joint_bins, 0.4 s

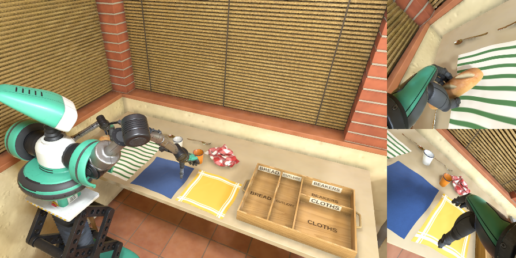R joints 4 139 -38 122 -22 4 148, 392 -449 976, 0 0 -100, 100 0 0, 96, tips 15 -12 123, 21 106 124, 4 106 125, -13 107 122, -28 104 102. L joints 36 27 -33 100 6 -95 61, 554 206 890, 0 0 -100, -85 -53 0, 46, tips 16 -16 124, 21 -78 125, 4 -78 125, -12 -77 122, -28 -75 109. Torso joints 282. Base. Camera -555 -961 1915, 76 37 -54, 44 -90 -1

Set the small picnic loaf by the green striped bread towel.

127 128 128 128 128 128 128 255 128 128 128 128 128 128 128 128 128 128 128 128 128 128 128 123 134 114 149 142 143 107 84 128 131 128 128 127 128 128 126 129 128 128 128 128 128 128 129 128 128 128
